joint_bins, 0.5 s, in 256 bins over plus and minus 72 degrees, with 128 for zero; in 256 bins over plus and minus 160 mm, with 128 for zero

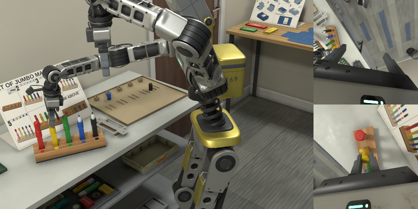R joints 83 -3 -77 25 -107 79 14, 645 -65 159, 18 5 -98, 23 -97 0, 21. L joints -23 142 51 81 137 -108 33, 388 259 517, 0 0 -100, 0 100 0, 110. Torso joints 465. Base. Camera 361 1324 935, -10 -88 -47, -99 14 -4

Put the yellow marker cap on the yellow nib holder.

129 130 128 132 128 131 130 86 129 128 128 129 128 128 128 255 128 128 128 128
